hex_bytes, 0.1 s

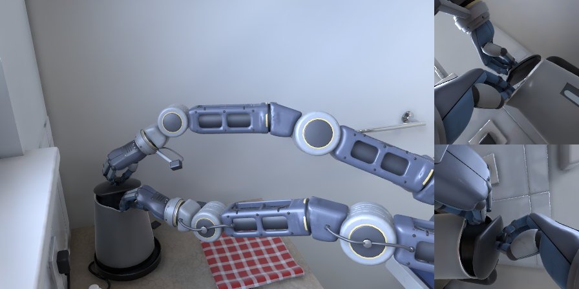R -245 525 870, -35 89 30, -84 -14 -53, 6, tips 14 31 103, 18 51 104, 3 48 105, -10 46 102. L -208 569 818, -76 58 29, 54 82 -21, 0, tips 13 -49 98, 19 -50 105, 4 -47 105, -11 -49 101. Camera 780, 0 44 90, 100 0 0

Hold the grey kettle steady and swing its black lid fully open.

7FB7FC800800800800FFF800800800800800800800800800800800800800800800800800800FFF800800800800800800800800800800800800
